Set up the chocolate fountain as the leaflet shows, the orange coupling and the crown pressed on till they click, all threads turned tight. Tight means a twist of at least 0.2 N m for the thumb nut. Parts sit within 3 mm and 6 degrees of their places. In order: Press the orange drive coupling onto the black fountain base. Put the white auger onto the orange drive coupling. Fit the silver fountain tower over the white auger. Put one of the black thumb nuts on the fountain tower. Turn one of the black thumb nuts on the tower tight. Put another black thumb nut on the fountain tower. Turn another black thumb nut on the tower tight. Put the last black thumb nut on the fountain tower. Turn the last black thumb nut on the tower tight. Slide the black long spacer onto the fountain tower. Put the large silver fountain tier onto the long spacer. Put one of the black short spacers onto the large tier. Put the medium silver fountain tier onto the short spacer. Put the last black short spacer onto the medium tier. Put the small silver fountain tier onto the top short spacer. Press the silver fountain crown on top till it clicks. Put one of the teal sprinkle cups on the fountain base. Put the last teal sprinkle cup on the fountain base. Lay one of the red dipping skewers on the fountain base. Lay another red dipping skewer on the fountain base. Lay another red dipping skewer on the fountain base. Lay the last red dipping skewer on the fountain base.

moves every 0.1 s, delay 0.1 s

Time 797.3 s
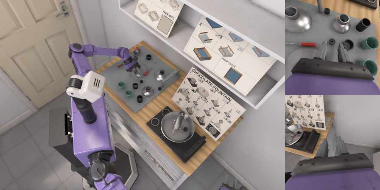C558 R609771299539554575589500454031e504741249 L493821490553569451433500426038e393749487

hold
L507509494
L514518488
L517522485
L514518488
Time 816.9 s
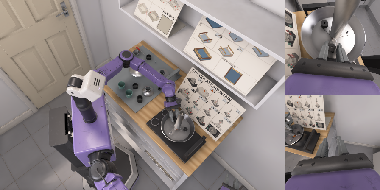C558 R609771300539554575589500454031e504740250 L553807391521570431404500471028e474758478

L504500504
L499499517
L495499518
L495499512500500499471
hold
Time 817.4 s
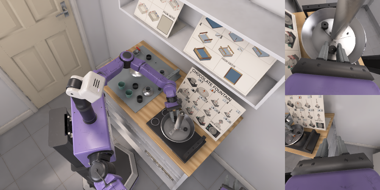C558 R609771299539553575589500454031e504740249 L553807394521569431404500471027e473758479

hold
hold
L499500501500502500500
L499500501500509500500
L499500501500516500500
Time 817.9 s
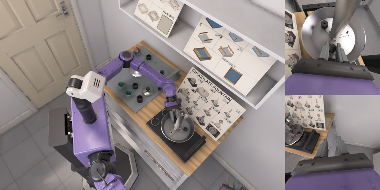C558 R609771299539553575589500454031e504740249 L553807394520569431404500472025e473758479

L499500501500522500500
L499500500500524500500
L500500499500520500500
L500500499500515500500
hold
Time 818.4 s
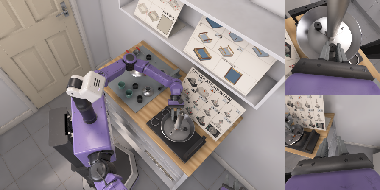C558 R609771299539553575589500454031e504740249 L552807394499569428400500501023e479758474

L500500499500504500500
hold
hold
hold
L500500499501508500500
L500501500501516500500
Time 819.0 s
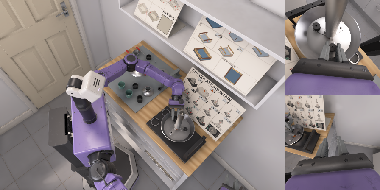C558 R609771299539553575589500454031e504740249 L552807394495569428400500507023e481758471

L500501500500522500500
L500501500500522500500
L500500500500518499500
L500500500500514499500
hold
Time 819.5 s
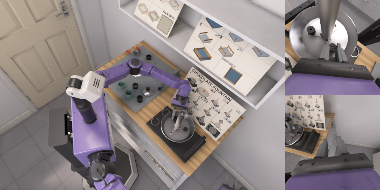C558 R609771299539553575589500454031e504740249 L552807394476569432405499533023e488757462

hold
hold
hold
L500501500500509499500
L500501500500516499500
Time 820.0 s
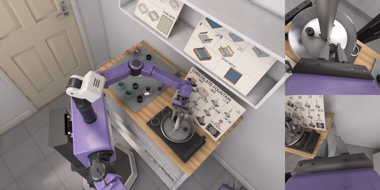C558 R609771299539553575589500454031e504740249 L552807394473569433407499537023e489756460

L500501500500523499500
L500501500500523499500
L500501500500519499500
L500501500500514499500
L500501500500509499500
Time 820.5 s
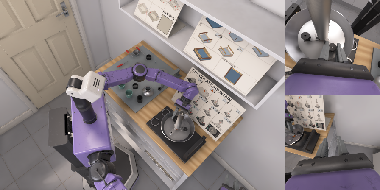C558 R609771299539553575589500454031e504740249 L552807395457569442419499559024e495755449

hold
hold
hold
hold
L499500499500502500510
L499500499500501500507
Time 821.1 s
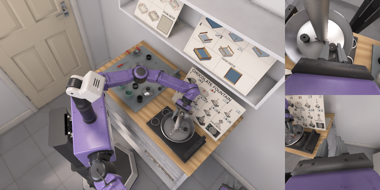C558 R609771299539553575589500454031e504740249 L552807395455569444422500563024e497754445

hold
L500500500
L503495505500496499500
L509486512500488500500
L514478519501478499500
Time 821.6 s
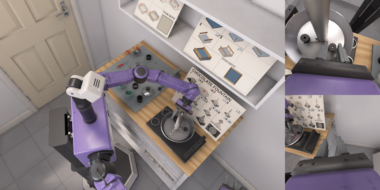C558 R609771299539553575589500454031e504740249 L552806395456570443421500562031e497754445

L515476524502468499500
L511479524504462498507
L506483523506457498500
L499488525507455498500
L493492529507454499500
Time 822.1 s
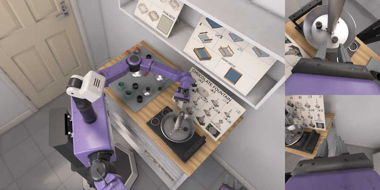C558 R609771300539553575589500454031e504740249 L557798405493575434401500511038e482751470

L486495537506453500500
L481497544505453501500
L476499551505453502500
L472500555504453503500
L470502558503453504500
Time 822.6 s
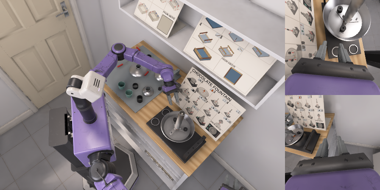C558 R609771299539553575589500454031e504740249 L550797422530580448413501451038e462748487

L469504560503453504500
L470507560503453504500
L471510559503453505500
L473514555502453506500
L476518551501453507500
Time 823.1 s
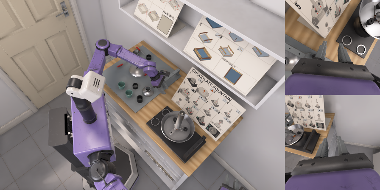C558 R609771299539553575589500454031e504740249 L538799446551584480463500407038e436748495

L480524545501453508500
L483530539500453508500
Re501500500 L487536532500456508500e512506499
L491540527499461508500
L495537520499471506500
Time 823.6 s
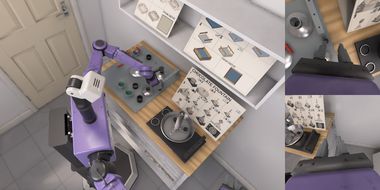C558 R609771299539553575589500454031e504740249 L529812464543589514533499405038e432750495

L499530512
L500520506500493502500
hold
hold
hold
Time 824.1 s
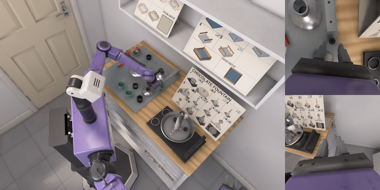C558 R609771299539553575589500454031e504740249 L529820468537591519546500411038e436751495

hold
L505514503
L509525505
L511531506
L510524506
L506514503
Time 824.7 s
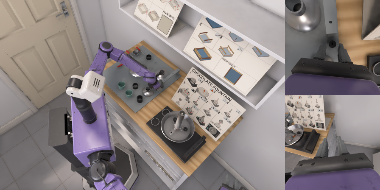C558 R609771299539553575589500454031e504740249 L532827469537591520546500411038e439753494

L502506502
hold
L499500500500500499462
hold
L500500500
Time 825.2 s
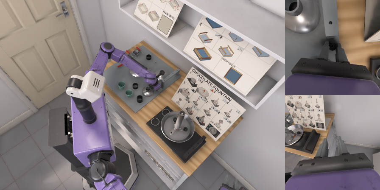C558 R609771299539553575589500454031e504740249 L533830470538591520546500411025e441754494

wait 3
L500490499
L500479496
L500468484500499500500
L500463469500498500500
L500461451501497500500
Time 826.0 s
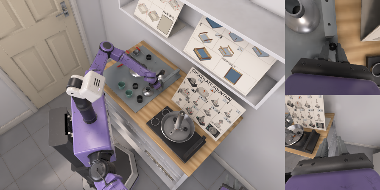C558 R609771299539553575589500454031e504740249 L533825468538590519546500411025e440752494

L500461438501496501500
L500464429500495501500e548488484
L500467425500492501500e555487479
L501470423499490500500
L501473422500487500500
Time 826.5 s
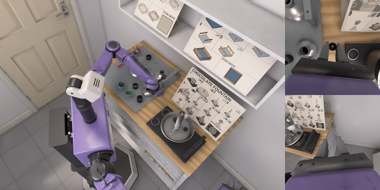C558 R609771299539553575589500454031e504740249 L533809443536591522552500415025e454747490

L501476421500485500500
L501477420500482500500
L502479420499481500500
L502480420499480500500
L504482421499479500500
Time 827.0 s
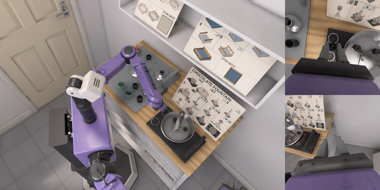C558 R609771299539553575589500454031e504740249 L534798407529590531572500431025e486738463

L506483422500479500500
L510485431500480500500
L513488443500483499500
L519495462499487499500
L524502479499490499500
